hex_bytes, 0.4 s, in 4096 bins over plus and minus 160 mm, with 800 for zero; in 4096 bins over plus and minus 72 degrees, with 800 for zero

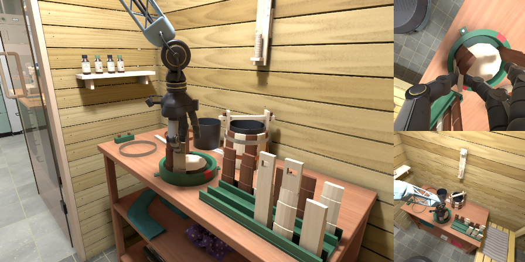R -56 276 705, 2 100 7, 29 -8 95, 5, tips 0 -15 175, 30 94 176, 0 13 178, -30 95 176. Camera 1191, 0 31 95, 100 0 0

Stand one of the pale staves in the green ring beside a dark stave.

7FE801809800800800F0580073B851800800800800920884800800800
